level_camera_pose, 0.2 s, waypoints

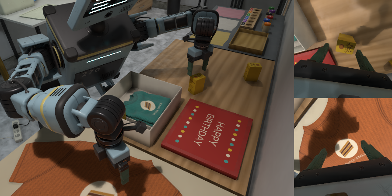R -95 562 370, -1 100 1, 58 1 -82, 100. L 234 558 878, -1 100 0, 85 1 52, 79. Base. Camera 683, 0 64 77, 100 0 0
R476641342499600501558501418100 L559640470499600500585501552079 B500500500

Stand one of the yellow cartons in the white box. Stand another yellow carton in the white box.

hold
